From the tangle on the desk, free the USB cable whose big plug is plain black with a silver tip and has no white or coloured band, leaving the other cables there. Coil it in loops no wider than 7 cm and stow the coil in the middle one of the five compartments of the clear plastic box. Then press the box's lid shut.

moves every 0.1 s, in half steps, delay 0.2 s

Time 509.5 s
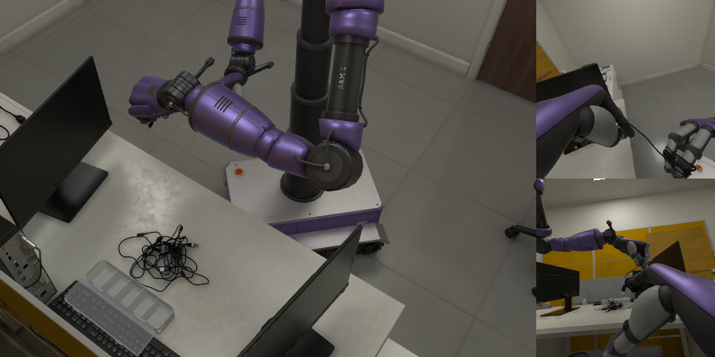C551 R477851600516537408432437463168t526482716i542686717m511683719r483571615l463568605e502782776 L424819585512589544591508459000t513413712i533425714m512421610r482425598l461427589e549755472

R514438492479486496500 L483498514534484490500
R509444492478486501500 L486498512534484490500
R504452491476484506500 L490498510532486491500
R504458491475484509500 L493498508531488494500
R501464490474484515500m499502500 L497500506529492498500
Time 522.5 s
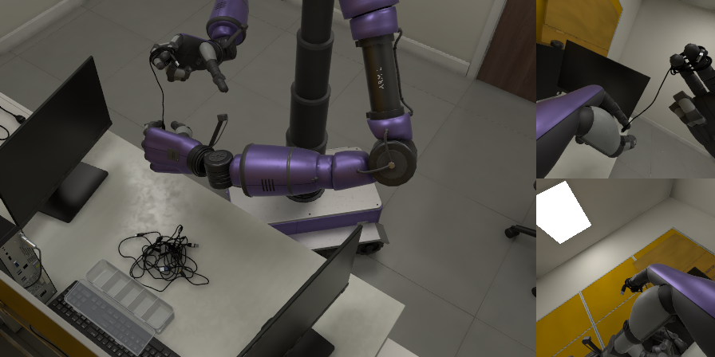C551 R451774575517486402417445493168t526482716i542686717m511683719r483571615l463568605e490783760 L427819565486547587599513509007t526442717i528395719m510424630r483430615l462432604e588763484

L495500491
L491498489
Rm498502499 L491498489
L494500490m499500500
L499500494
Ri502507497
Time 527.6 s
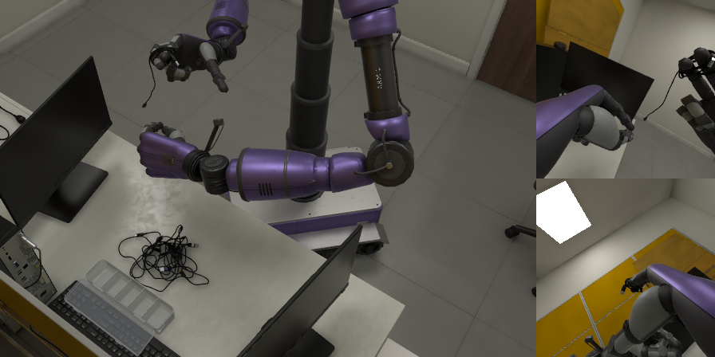C551 R451774575517486402417445493168t526482716i542686717m511683719r483571615l463568605e490783760 L425819560486547587599513509000t524426716i537407719m504423619r483428606l462430596e586763484

L503498501i500501500m499501500
L499498503501500502500t502504501i500498500m499501502r500501503l500501502
L497498506502502503500t502513501i500491500m499501504r501502505l500501503
L491498512504502507500t502516501i499486501m499501508r500501509
L482498517506504510500t501515500i499487500m499502506r500501507l500500503
Rm499502500 L472498525507506517500t500508500i499492500m499500504r500500504l501500503
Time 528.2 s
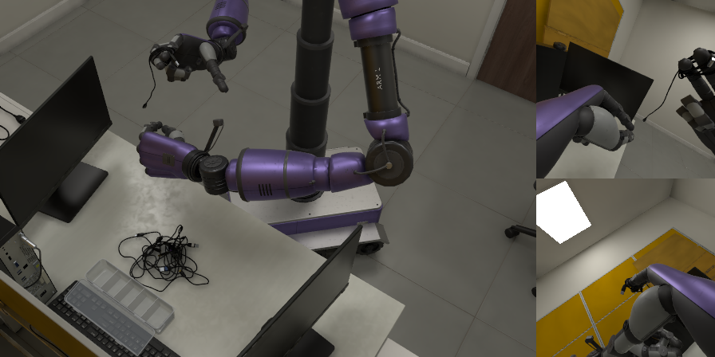C551 R451774575517486402417445493168t526482716i542686717m511683719r483571615l463568605e490783760 L423819561486546588599515508000t526437717i537399719m503424624r483430611l462431599e585766487

L465498531509508520500m499500503l501500503
L462498539509508520500r500500501l501500503
L463496544509506520500m499500502
L467496548509504516500l501501502
Ri501505498 L473498550506504510500e434526542
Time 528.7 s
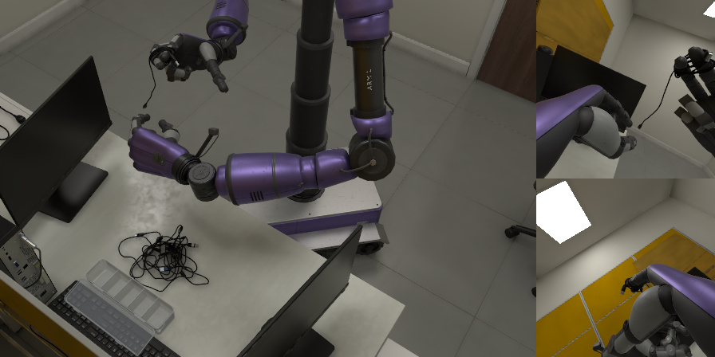C551 R451774575517486402417445493168t526482716i542686717m511683719r483571615l463568605e490784760 L415818569486536592595531503011t526445717i537392719m503424629r483430616l462431603e574779505

L480498546502502508500e445516529
L487500539500500504500
Ri501503498 L495498532
L499498526
L501498513
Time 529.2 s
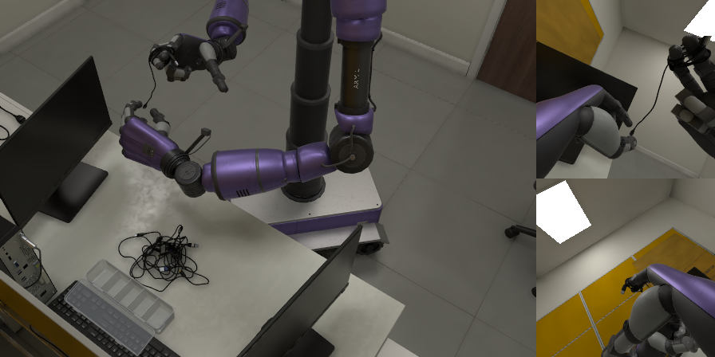C551 R451774575517486402417445493168t526482716i542687717m511684719r483571615l463568605e490784760 L408818582486530594592539501011t526445717i537391719m503424629r483430616l463432604e566784514

Ri502504498m499501500 L501500506r499500499
hold
Ri502505497m499501499
Ri502506497m499502499
Ri503507497
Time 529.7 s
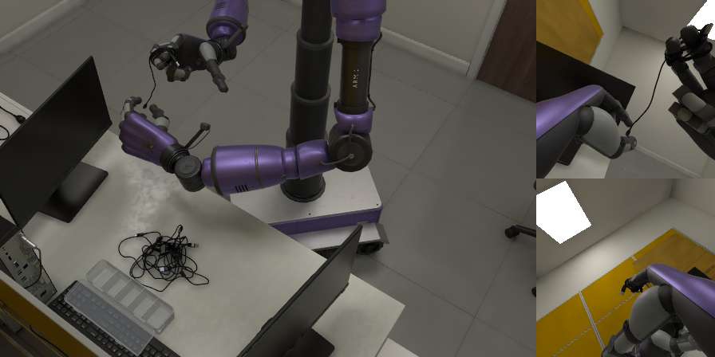C551 R451774575517486402417445493168t526482716i541684718m511682720r483571615l463568605e490784760 L408818584485531594592539502011t526445717i537391719m503424629r482430616l463432604e567784515

hold
Ri503507497
Ri502507497m499503500
hold
Rm499503500 Lr501499499
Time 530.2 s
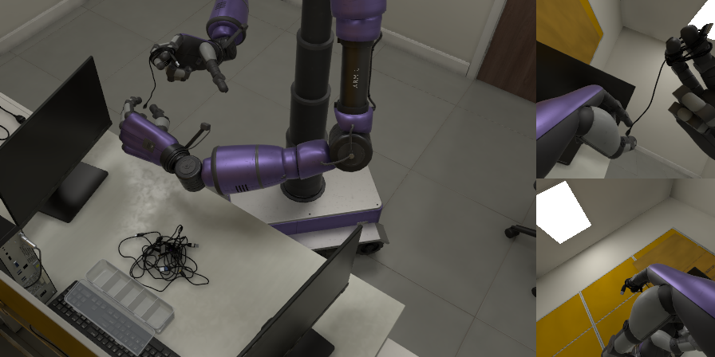C551 R451774575517486402417445493168t526482716i542685717m511682719r483571615l463568605e490784760 L408818584485531594592539502011t526445717i537391719m503424629r482430616l463432604e567784515

Rm499502499
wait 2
Li499500500
Lr499500500
Rm498502500
Ri501505498
hold
Ri501504498m499501500
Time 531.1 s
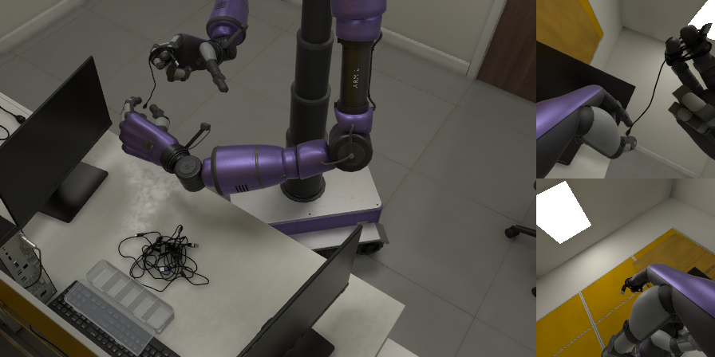C551 R451774575517486402417445493168t526482716i542687717m511684719r483571615l463568605e490784760 L408818584485531594592539502011t526445717i537391720m503424629r482430616l463432604e567784515

hold
Ri502502499m499500500
Ri502504498
hold
hold
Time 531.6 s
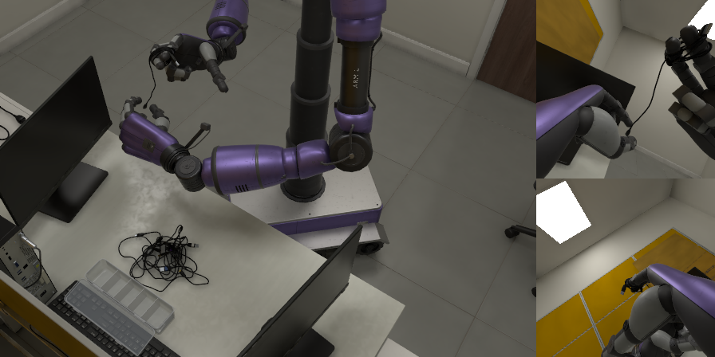C551 R451774575517486402417445493168t526482716i542685717m511683719r483571615l463568605e490784760 L408818584485531594592539502011t526445717i537391720m503424629r482430616l463432604e567784515

hold
hold
Ri502506497
hold
Ri502507497 Lr501500500
Rm499503499
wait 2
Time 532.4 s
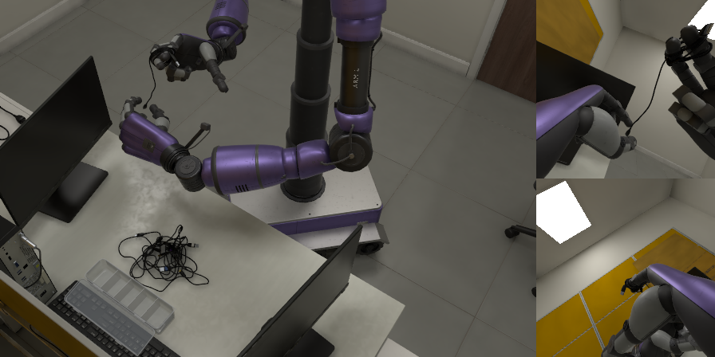C551 R451774575517486402417445493168t526482716i542685717m511683719r483571615l463568605e490784760 L408818584485531594592539502011t526445717i537391720m503424629r483430616l463432604e567784515

hold
Ri503506497 Lr499500500
hold
hold
Ri502506497
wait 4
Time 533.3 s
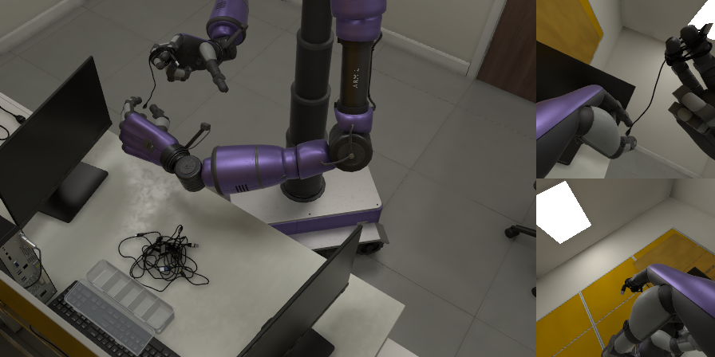C551 R451774575517486402417445493168t526482716i542686717m511683719r483571615l463568605e490784760 L408818584485531594592539502011t526445717i537391720m503424629r482430616l463432604e567784515

hold
hold
hold
hold
Rm499501500
Lr501500500
hold
Rm498502500
Ri501506497
hold
Lr499500499
hold
Ri502506497
hold
Rm499501499
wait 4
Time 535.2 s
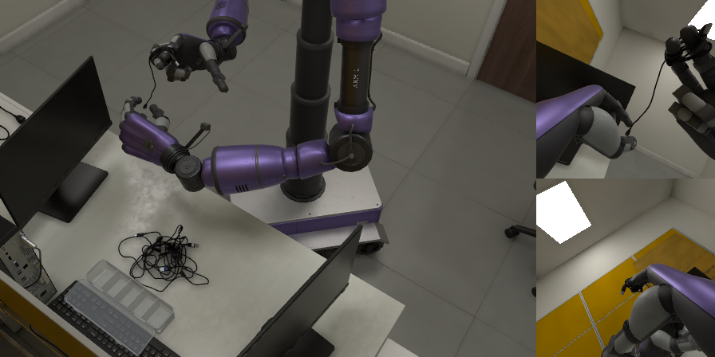C551 R451774575517486402417445493168t526482716i541686717m511683719r483571615l463568605e490784760 L408818584485531594592539502011t526445717i537391720m503424629r482430616l463432604e567784515

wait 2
Ri503507497m500503500
Lt500495500i498499500m500500501
L501502497r501500500
L500506496
Ri501505498m499501500 Lt500496500
Ri501504498 Lt500496500
hold
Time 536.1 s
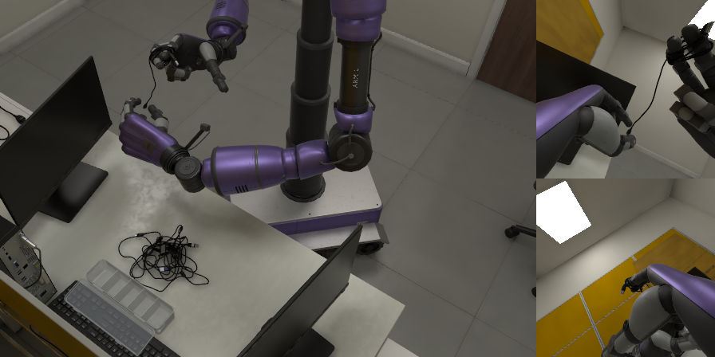C551 R451774575517486402417445493168t526482716i543687717m512684719r483571615l463568605e490784760 L408819583485531594592539502006t526440717i536391720m503424630r483430616l463432604e566784515

Ri501503499m499500500 Lt500496500i498495500
Ri501504498
Rm498500499 Lt500497500i498495500
Ri501501499 Lt500497500i499494500
Lt500497500i499494500
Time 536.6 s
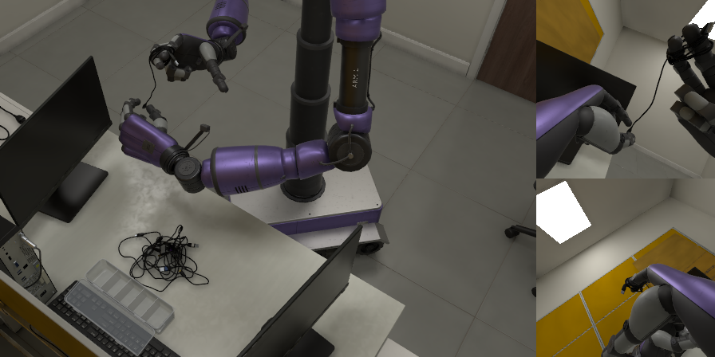C551 R451774575517486402417445493168t526482716i542686717m511683719r483571615l463568605e490784760 L407819583485531594592539502002t526434718i535387719m504424630r483430616l463432604e566784515

Lt500497500i499494500
Ri502506497 Lt500497500i499494500
Lt500497500i499494500
Ri502507497m499503500 Lt500497500i499494500
Rm499504500 Lt500496498i499503499m499500498r500499498l500500499
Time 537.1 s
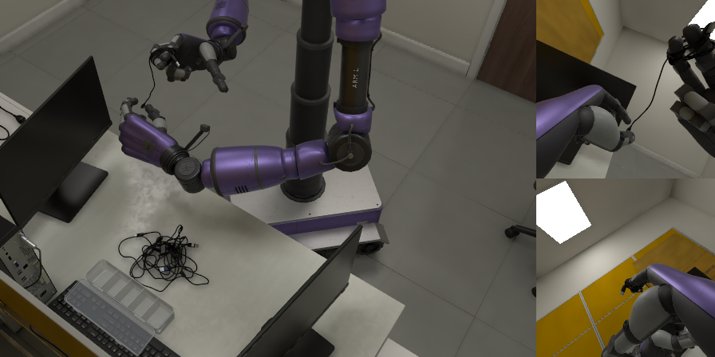C551 R451774575517486402417445493168t526482716i541684718m511681719r483571615l463568605e490784760 L407819583485531594592539502002t527430718i536378720m503424630r483430616l463432604e566784515

Ri502507497 Lt499499500i498499500m499500500r500500499l501500500
hold
Lr500500501l500500501
Ri502506497 Lm500500501
hold
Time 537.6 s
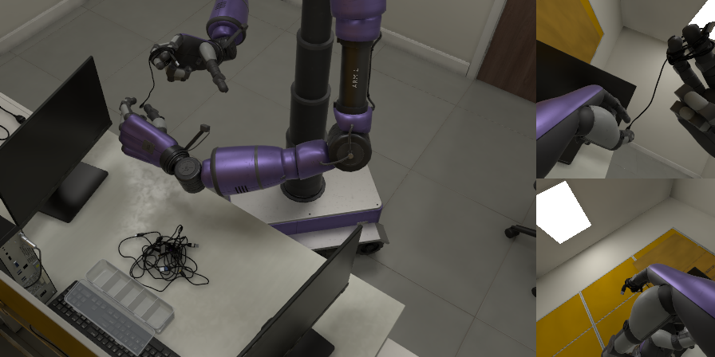C551 R451774575517486402417445493168t526482716i542686717m511683719r483571615l463568605e490784760 L407819583485531594592539502002t526428718i535374720m503424629r483430615l463432604e566784515

Rm498502499
Ll501500500
hold
Lt501495498i500503499m500500499r499500498l501500498
Lt502485494i501513497m500500495r499500495l501499496
Lt503476491i502522495m500501494r500500495l501499495
Lt502481492m500501494r500500495l501499496
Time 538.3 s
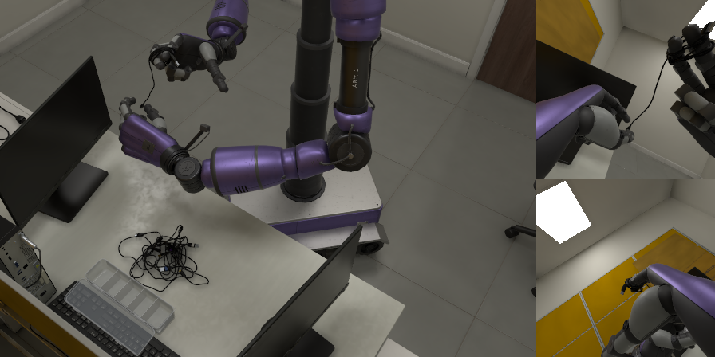C551 R451774575517486402417445493168t526482716i542686717m511683719r483571615l463568605e490784760 L407819583485531594592539502000t527422715i536378719m503424627r482430614l463432602e566784515

Rm499502500 Li499512497m502501494r500499495l501499496
Lt502493497i497509497m503500494r500499495l501499496
Lt501494498i496507498m503500494r500499495l501499496
Lt499520507i493486503m503500504r500500504l500501504
Lt500519507i494490503m502499513r500500510l500502509
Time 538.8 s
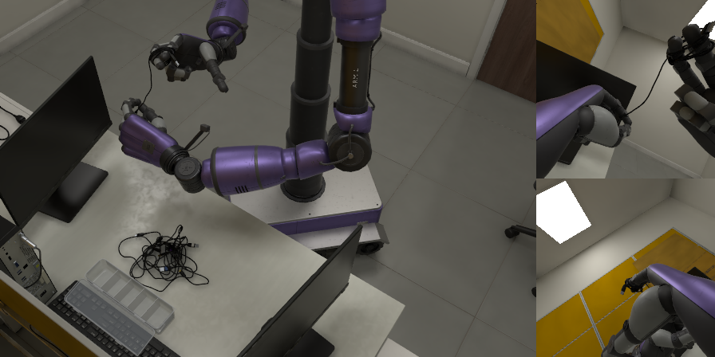C551 R451774575517486402417445493168t526482716i542686717m511683719r483571615l463568605e490784760 L407819583485531594592539502000t527409710i535390716m506425618r483429606l463430596e566784515

hold
Ri502507497 Lt500505502i498500501m501498507
hold
Rm499502499 Li499503500
Li499504499
